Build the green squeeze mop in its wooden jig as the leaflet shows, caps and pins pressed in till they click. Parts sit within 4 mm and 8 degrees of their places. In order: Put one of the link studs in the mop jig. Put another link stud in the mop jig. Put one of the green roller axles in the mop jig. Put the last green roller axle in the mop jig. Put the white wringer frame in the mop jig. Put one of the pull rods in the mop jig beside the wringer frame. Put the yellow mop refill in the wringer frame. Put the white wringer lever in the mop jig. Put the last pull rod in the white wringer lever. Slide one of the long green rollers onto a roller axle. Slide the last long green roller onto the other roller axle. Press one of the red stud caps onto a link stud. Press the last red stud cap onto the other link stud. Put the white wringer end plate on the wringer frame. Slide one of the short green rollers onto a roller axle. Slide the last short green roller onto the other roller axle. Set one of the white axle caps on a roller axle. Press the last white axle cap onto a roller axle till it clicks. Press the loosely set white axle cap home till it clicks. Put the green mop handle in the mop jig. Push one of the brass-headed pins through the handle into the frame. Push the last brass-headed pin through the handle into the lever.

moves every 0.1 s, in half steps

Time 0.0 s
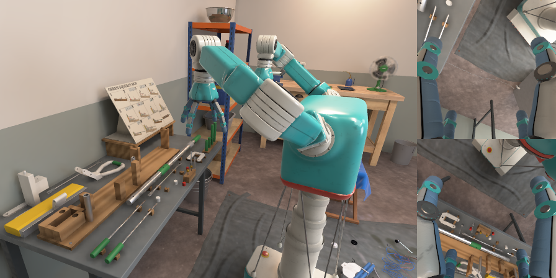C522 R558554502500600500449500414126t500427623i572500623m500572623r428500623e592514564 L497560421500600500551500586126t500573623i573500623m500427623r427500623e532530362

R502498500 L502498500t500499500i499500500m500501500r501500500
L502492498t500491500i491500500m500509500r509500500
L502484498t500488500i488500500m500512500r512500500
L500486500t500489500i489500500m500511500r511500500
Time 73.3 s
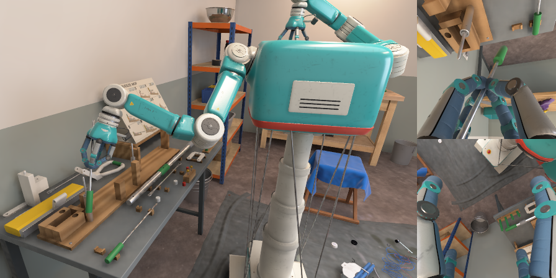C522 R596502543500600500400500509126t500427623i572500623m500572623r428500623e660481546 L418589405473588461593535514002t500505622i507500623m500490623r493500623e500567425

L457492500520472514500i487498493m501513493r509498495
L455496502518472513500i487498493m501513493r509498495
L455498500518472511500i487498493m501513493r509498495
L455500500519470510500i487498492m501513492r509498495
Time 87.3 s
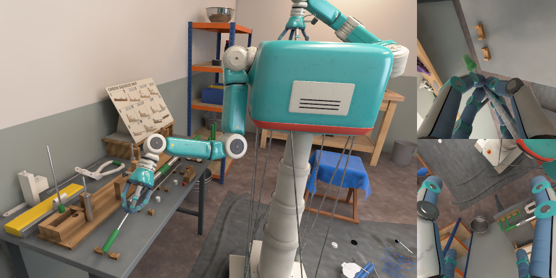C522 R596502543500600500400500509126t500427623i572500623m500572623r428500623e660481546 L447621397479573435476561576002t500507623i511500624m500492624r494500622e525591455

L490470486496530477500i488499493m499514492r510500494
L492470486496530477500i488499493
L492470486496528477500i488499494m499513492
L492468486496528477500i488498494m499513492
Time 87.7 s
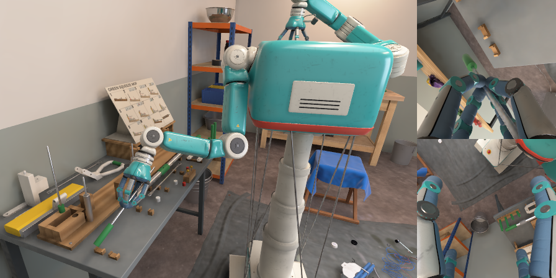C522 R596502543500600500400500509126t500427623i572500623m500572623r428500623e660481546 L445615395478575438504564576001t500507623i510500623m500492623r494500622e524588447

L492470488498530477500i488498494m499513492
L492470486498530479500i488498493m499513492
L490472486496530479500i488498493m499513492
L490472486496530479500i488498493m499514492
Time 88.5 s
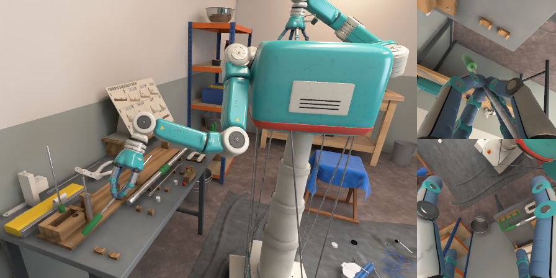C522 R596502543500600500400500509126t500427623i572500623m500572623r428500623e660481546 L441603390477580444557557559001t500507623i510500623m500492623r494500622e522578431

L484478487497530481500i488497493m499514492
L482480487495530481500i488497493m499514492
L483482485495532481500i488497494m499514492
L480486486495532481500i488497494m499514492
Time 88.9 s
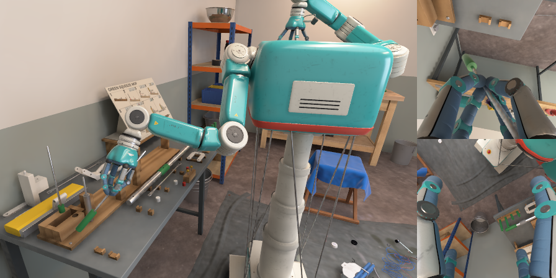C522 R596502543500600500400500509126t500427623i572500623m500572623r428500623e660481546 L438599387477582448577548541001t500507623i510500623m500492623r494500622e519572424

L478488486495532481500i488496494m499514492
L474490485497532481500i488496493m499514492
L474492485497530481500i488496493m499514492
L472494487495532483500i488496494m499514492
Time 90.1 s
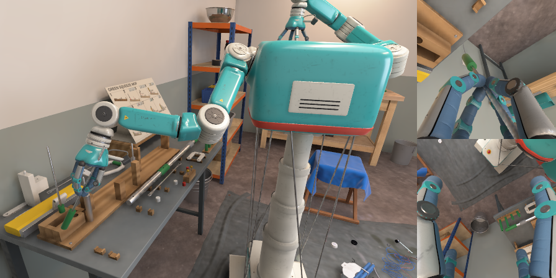C522 R596502543500600500400500509126t500427623i572500623m500572623r428500623e660481546 L420597382476588459595512471002t500507623i511500624m500492623r494500622e503558416

L471498505495534485500t500495498i490496495m499512493r508500496e472496509
L472500507497534485500t500494497i489496494m499513492r509500495e475490504
L472498509495534485500i488495493m499515491r510500494
L471498513494534487500i488495493m499515491
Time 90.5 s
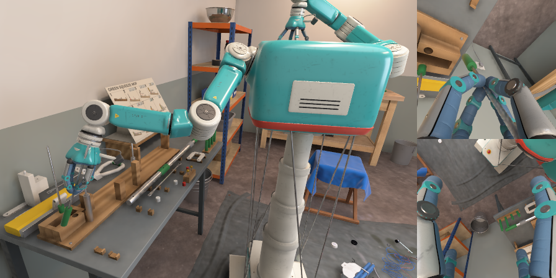C522 R596502543500600500400500509126t500427623i572500623m500572623r428500623e660481546 L414597384477589462585499447001t500507623i510500623m500492623r494500622e497555417

L471500515496534487500i488495494m499514492
L473500515496534487500i489495494m499514491
L474498518496534487500i489495494m499515491e480500511
L476498518496534489500t500496498i492496496m499511494r507500496e481506515
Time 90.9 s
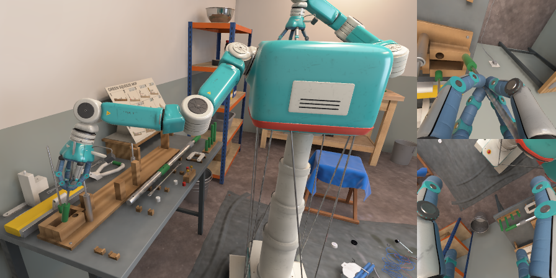C522 R596502543500600500400500509126t500427623i572500623m500572623r428500623e660481546 L409597388476591465567490427001t500507623i510500623m500492623r494500622e492553418

L476498520496534489500i492496496m499511494e482500511
L478498520496536489500i492496496m499511494
L480500521496536489500i492496496m499511494
L485498516498526491500i491496495m499513492r508500495
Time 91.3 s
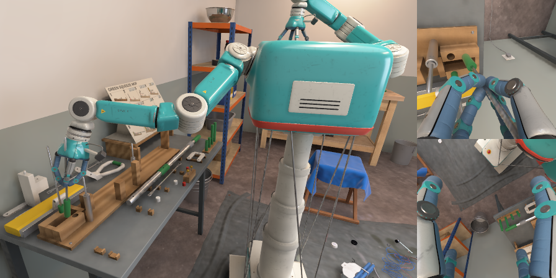C522 R596502543500600500400500509126t500427623i572500623m500572623r428500623e660481546 L404597393476592469544483412001t500507623i511500623m500492623r494500622e488551419

L491498506499512496500t500495497i489496495m499514492r509500495
Lt500494496i488495493m499515491r510500494
Li488495493m499515491
L498498498500500500500i488495494m499515491
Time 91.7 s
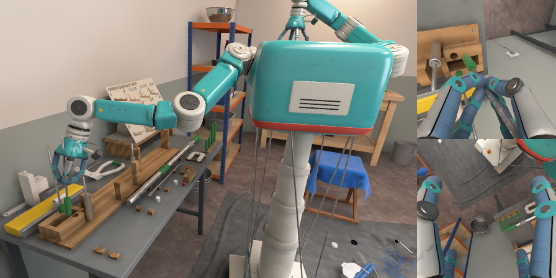C522 R596502543500600500400500509126t500427623i572500623m500572623r428500623e660481546 L403597395476592470539481410001t500507623i510500623m500492623r494500622e487550420

Li489495494m499515491
Lt500494497i489495494m499515491
L500498498i489495494m499515491
Li489495494m499515491
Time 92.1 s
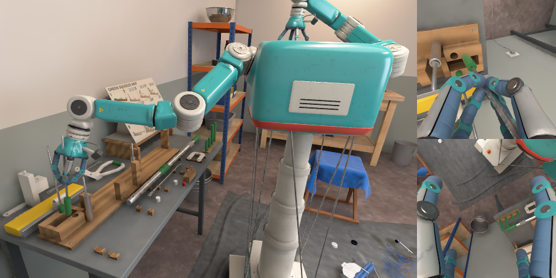C522 R596502543500600500400500509126t500427623i572500623m500572623r428500623e660481546 L403597395476592470539481410001t500507623i510500623m500492623r494500622e487550420

Li489495494m499515491
Li489495494m499515491
Li489495494m499515491
L498500500500502498500i489494494m499515491
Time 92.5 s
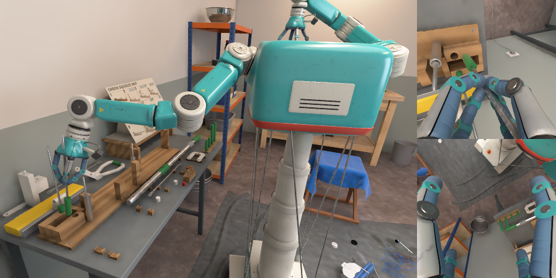C522 R596502543500600500400500509126t500427623i572500623m500572623r428500623e660481546 L403597395476592470539481410001t500507623i510500623m500492623r494500622e487550420

L492500509499516496500i489494494m499515491
L484498519498530491500i489494494m499515491
L483498523496534491500t500495497i489494494m499515491
L485498524496532491500i489494494m499515490
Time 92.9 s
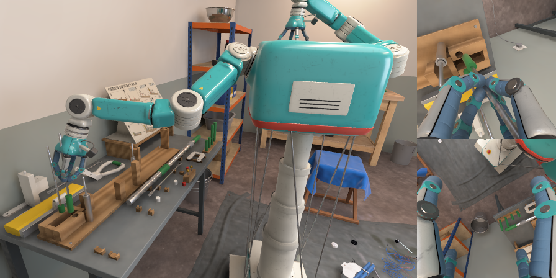C522 R596502543500600500400500509126t500427623i572500623m500572623r428500623e660481546 L401597399476593473521478405001t500507623i510500623m500492623r494500622e485549420

L488498522496530491500i489494494m499515490
L490500519497526493500i489495494m499515490
L491500515499520496500i489495494m499515491
L494498511499514496500i489495494m499515491
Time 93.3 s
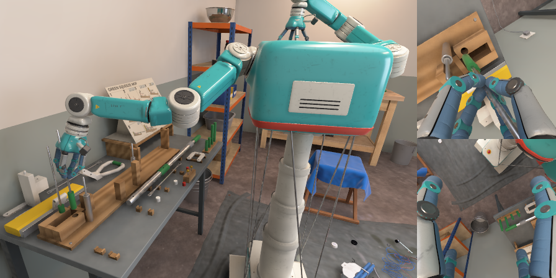C522 R596502543500600500400500509126t500427623i572500623m500572623r428500623e660481546 L399597403476594475501475403001t500507623i510500623m500493623r494500622e483548420

L497498506498508498500i489495494m499515491
Li489495494m499515491
Li489495494m499515491
Li489495494m499515491
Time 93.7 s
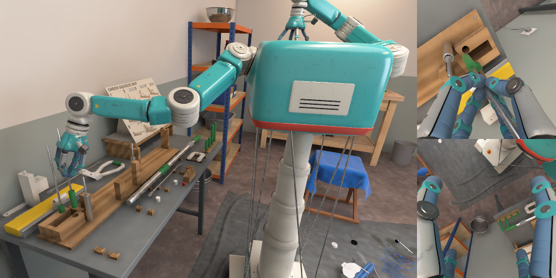C522 R596502543500600500400500509126t500427623i572500623m500572623r428500623e660481546 L399597404476594476498474403001t500507623i510500623m500493623r494500622e483547420

L499500496i489495494m499515491
L499504496i489495494m499515491
L499508494498500500500i489495494m499515491
L501510494i489495494m499515491
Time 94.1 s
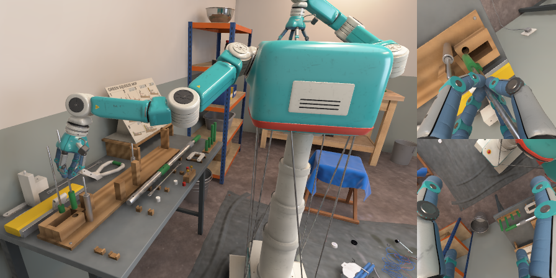C522 R596502543500600500400500509126t500427623i572500623m500572623r428500623e660481546 L399598404476594475498474404001t500507623i510500623m500493623r494500622e483548421

L501510496498500500500i489495494m499515491
L499510496496500499500i489495494m499515491
L499510496t500495498i489495494m499515491
L499510496498500500500i489495494m499515491
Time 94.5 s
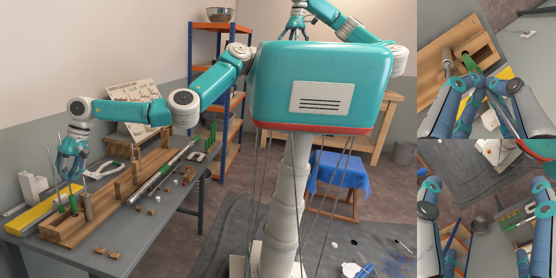C522 R596502543500600500400500509126t500427623i572500623m500572623r428500623e660481546 L399600403476593473497472404001t500507623i510500623m500493623r494500622e483549421

L501510494498500500500i489495494m499515491
L501508494498500500500i489495494m499515490
L501510496i489495494m499515491
L498510498i489495494m499515491
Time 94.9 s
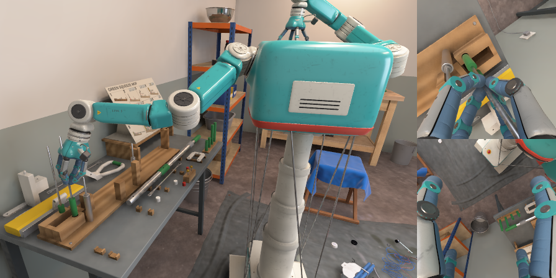C522 R596502543500600500400500509126t500427623i572500623m500572623r428500623e660481546 L400602403477593472497470405001t500507623i510500623m500493623r494500622e483549421

L498510498t500496498i491495495m499513492r508500495
L498510498i492496496m499511494r507500496
L498510498i492496496m499511494
L498510498i492496496m499511494
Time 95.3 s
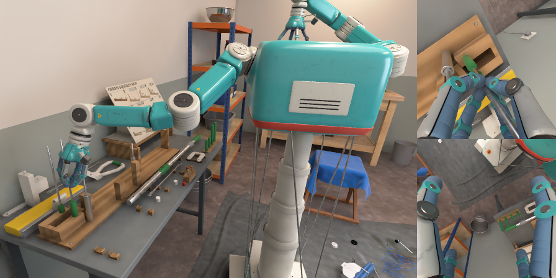C522 R596502543500600500400500509126t500427623i572500623m500572623r428500623e660481546 L400605403477593472497470405002t500507623i511500623m500492623r494500622e483550422

L498510498i492496496m499512493
L498510498i492496496m499512493
L498510498i492496496m499512493
L498510498i492496496m499512493
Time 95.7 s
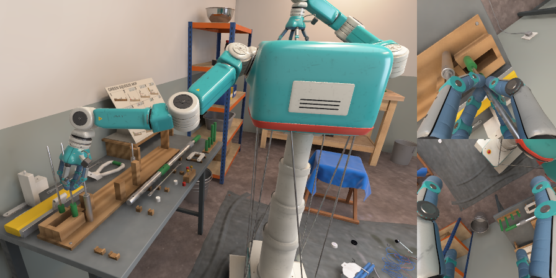C522 R596502543500600500400500509126t500427623i572500623m500572623r428500623e660481546 L400607403477593472497470405002t500507623i511500623m500492623r494500622e483551423

L498510498i492496496m499512493
L499510496i492496496m499512493
L498510498i492496496m499512493
L498510498i492496496m499512493
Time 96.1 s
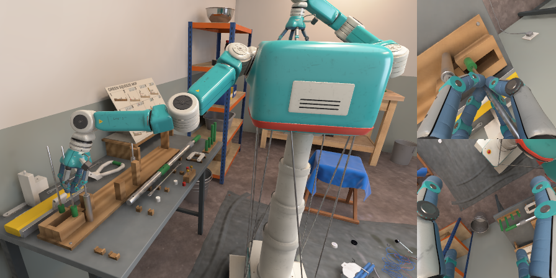C522 R596502543500600500400500509126t500427623i572500623m500572623r428500623e660481546 L400610403477593472497470405002t500507623i511500623m500492623r494500622e483552423

L498512498i492496496m499512493
L498512498i492496496m499512493
Li492496496m499511493
Li492496496m499511493
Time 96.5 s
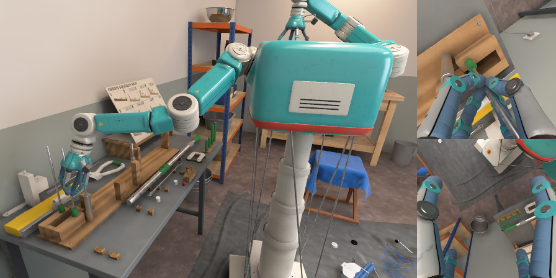C522 R596502543500600500400500509126t500427623i572500623m500572623r428500623e660481546 L400612403477593472497470405002t500507623i511500623m500492623r494500622e483553424

Li492496496m499511493
Li492496496m499512494
L501500496t500497499i494497498m499509496r505500498
Lt500499499i498499499m500503498r502500499
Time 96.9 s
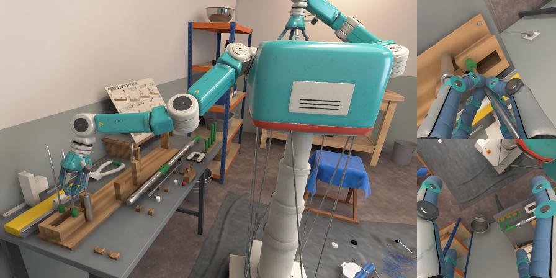C522 R596502543500600500400500509126t500427623i572500623m500572623r428500623e660481546 L400612403477593472497470405002t500507623i511500623m500492623r494500622e483553424

Lt500501500i501500500m500499500r499500500
Lt500502500i502500500m500498500r498500500
Lt500503500i504500500m500497500r497500500
Lt500504500i505500500m500496500r496500500
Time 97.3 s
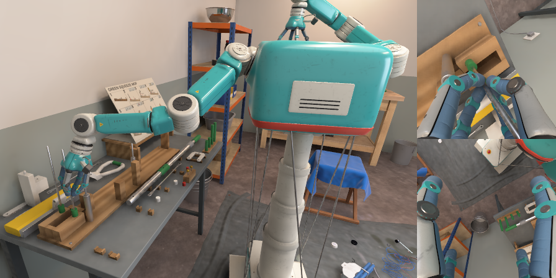C522 R596502543500600500400500509126t500427623i572500623m500572623r428500623e660481546 L400612403477593472497470405006t500509624i512500623m500490623r492500623e483553424

Lt500512500i511500500m500488500r488500500
Lt500510500i507500500m500491500
Lm500493500
hold
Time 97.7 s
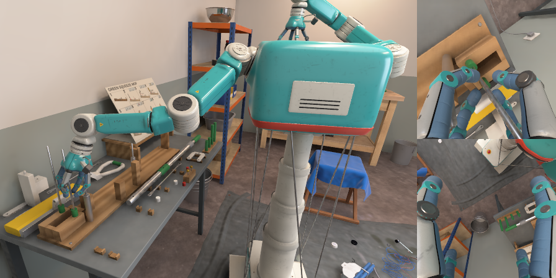C522 R596502543500600500400500509126t500427623i572500623m500572623r428500623e660481546 L400612402477593472497470405026t500520624i520500623m500481623r482500623e483553424

hold
hold
hold
hold
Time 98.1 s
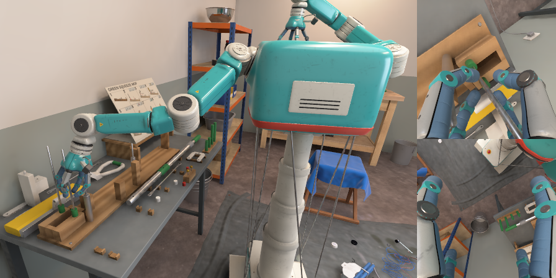C522 R596502543500600500400500509126t500427623i572500623m500572623r428500623e660481546 L400612402477593472497470405027t500520624i521500623m500480623r480500623e483553424

L510486512t500508500i507500500m500492500r492500501e517510495
L524472527t500513500i513500500m500487500r486500501
L538460537
L546450547500502500500m500492500r492500500e546516482
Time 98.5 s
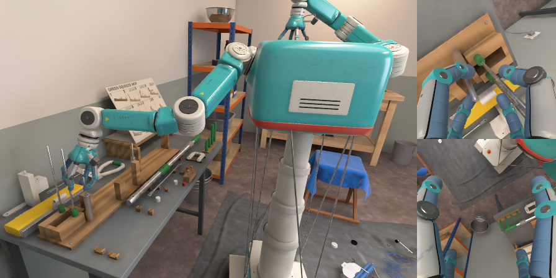C522 R596502543500600500400500509126t500427623i572500623m500572623r428500623e660481546 L405607408476593471497470405048t500531624i530500624m500470623r470500624e489554421

L539442556500508502500e538522493
L518436556499514508500e521512494
L468444541495528515500e494498501
L421454522490542521500e468500519
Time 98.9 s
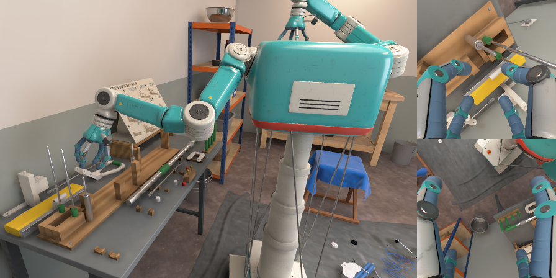C522 R597502543500600500400500509126t500427623i572500623m500572623r428500623e660481546 L407594420467591473488468406053t500533624i534500624m500467623r467500624e494557419

L398460514485546524500e457496523
L396462513485544528500e458486517
L400460512483542527500e461480515
L404462511481540527500
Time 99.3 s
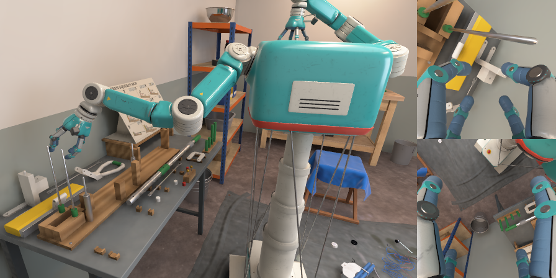C522 R596502543500600500400500509126t500427623i572500623m500572623r428500623e660481546 L384586423443579479465453419053t500533624i534500624m500467623r467500624e485554423

L411468510481536525500
L421470510482532523500
L433474508484526521500
L444478504487520518500
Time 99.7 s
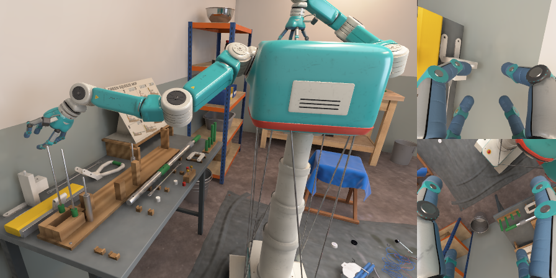C522 R596502543500600500400500509126t500427623i572500623m500572623r428500623e660481546 L366579426426566485456436437053t500533624i534500624m500467623r467500624e477549426

L455484504487514514500
L465488502490510510500
L482494501495506505500
hold
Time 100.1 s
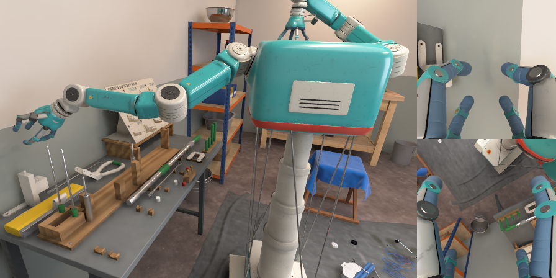C522 R596502543500600500400500509126t500427623i572500623m500572623r428500623e660481546 L359576427420559487456429446053t500533624i534500624m500467623r467500624e473546429

L499498496
hold
L498500498
R498506498e504512503 L498508498e501502496
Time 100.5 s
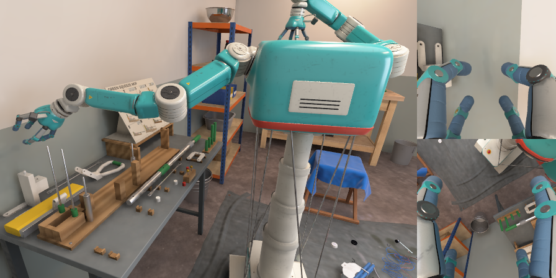C522 R596502543500600500400500509126t500427623i572500623m500572623r428500623e660481546 L359576427420559487456429446053t500533624i534500624m500467623r467500624e473546429

R501518496e504526503 L498522498e500500488
R501532496e504540503 L498534498e499502484
R498542498e503548505 L498544498e496508487
R498548498e503552507 L498550500e496512491
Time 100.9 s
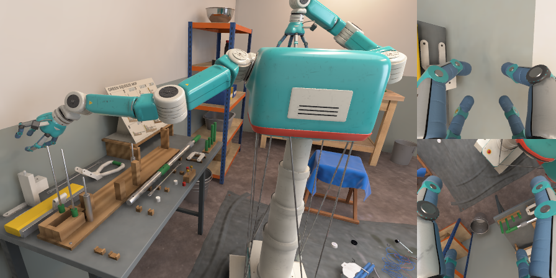C522 R596509543500600500400500509126t500427623i572500623m500572623r428500623e660488546 L359584427420559487456429446053t500533624i534500624m500467623r467500624e473547426

R498546498e503552505 L498548500e495516495
R499542496e503548505 L498542498e497520495
R501536496e504546503 L498538498e496520497
R501538496e503548505 L498540498e496522499
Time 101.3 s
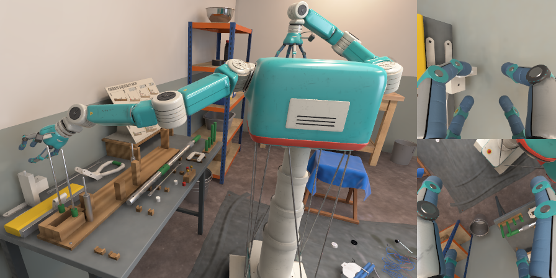C522 R596519543500600500400500509126t500427623i572500623m500572623r428500623e660498547 L359593427420559487456428446053t500533624i534500624m500467623r467500624e472551425

R498538498e503546505 L498540500e496522501
R498536498e501542504 L498538498e494518501
R498532498e502540502 L498536498e496520501
R499532496e502542502 L498534498e496526501
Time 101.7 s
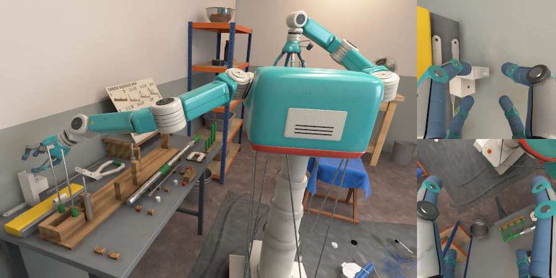C522 R596528543500600500400500509126t500427623i572500623m500572623r428500623e660506547 L359602427420559487456428446053t500533624i534500624m500467623r467500624e471556425

R501534496e501546504 L498536498e498532502
R501530496e502542502 L498532498e498532502
R499516496e500528500 L496520497502502498500e498522502
hold
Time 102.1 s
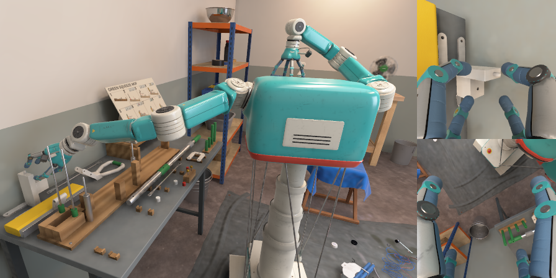C522 R596535543500600500400500509126t500427623i572500623m500572623r428500623e660514547 L359609427420559488456429445053t500533624i534500624m500467623r467500624e471562425

L499500496500500500500
hold
hold
L496500497
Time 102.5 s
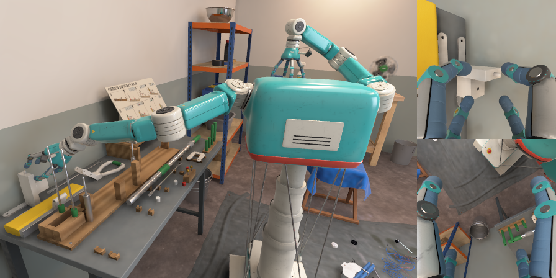C522 R596534543500600500400500509126t500427623i572500623m500572623r428500623e660514547 L359609427420559487456429445053t500533624i534500624m500467623r467500624e471562425

L490502498
L471512503e476520532
L456520506500502502500e466538551
L450528507e457544567
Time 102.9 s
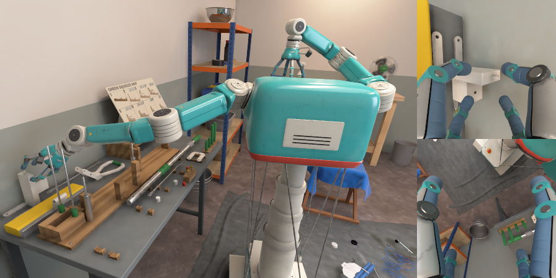C522 R596534543500600500400500509126t500427623i572500623m500572623r428500623e660514547 L354611428420559488456429446053t500533624i534500624m500467623r467500624e467566431

L455530504
L465524502
L474516499498498500500
hold
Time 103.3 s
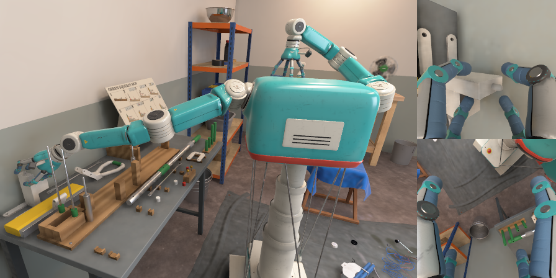C522 R596534543500600500400500509126t500427623i572500623m500572623r428500623e660514547 L347617430420559488456429446053t500533624i534500624m500467623r467500624e459570444

L492502497
hold
hold
hold
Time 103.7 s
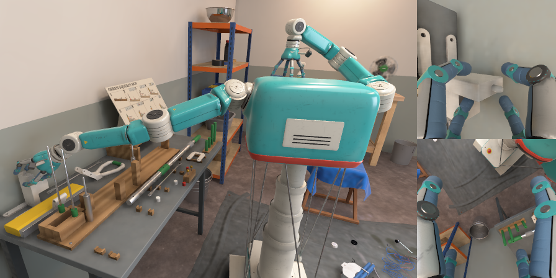C522 R596534543500600500400500509126t500427623i572500623m500572623r428500623e660514547 L346617430420559488456428446053t500533624i534500624m500467623r467500624e458570445

hold
L495500493
hold
hold
